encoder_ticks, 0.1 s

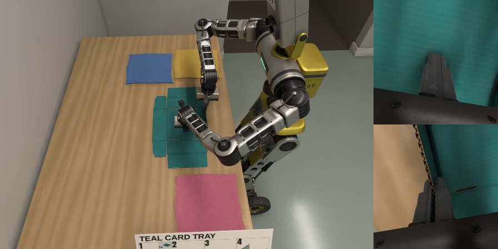R joints 78 30 -104 120 66 -79 6, 326 -74 56, 8 0 -100, 100 -3 8, 2. L joints 67 27 -93 90 80 -59 -30, 430 23 17, -1 -35 -94, -100 3 0, 0. Torso joints 435. Base. Camera 485 864 1128, -4 -61 -79, -100 7 0
2936,2389,862,3416,2802,1153,2117,2,2816,2359,990,3074,2957,1373,1708,0,435,0,0,2048

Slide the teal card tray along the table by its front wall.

2938,2391,865,3415,2809,1154,2111,0,2805,2351,985,3057,2953,1381,1700,0,434,0,0,2048
